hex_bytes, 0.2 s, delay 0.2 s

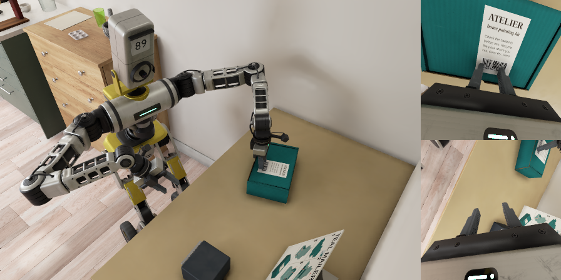R -171 915 763, 58 81 9, 80 -59 12, 50. L 181 995 941, 8 100 -3, -33 0 -94, 32. Base. Camera 1082, -2 68 74, 100 3 0

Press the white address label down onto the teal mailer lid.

8008008008008008008C080B7FE7AA800800800B5E800800800
